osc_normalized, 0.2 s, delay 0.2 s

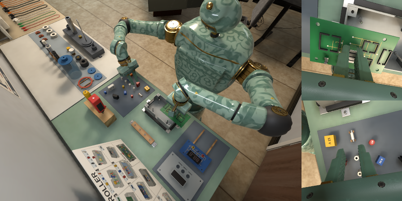R 439 -229 972, 0 44 -90, 100 0 0, 24. L 424 75 967, -1 1 -100, 0 -100 -1, 11. Base. Camera 739 197 1616, -36 -35 -86, -70 72 0

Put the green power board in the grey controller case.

[0.001, -0.002, -0.001, 0.000, 0.000, 0.000, 0.56, 0.017, -0.102, -0.078, 0.000, 0.000, 0.000, 1.00, 0.000, 0.000, 0.000]
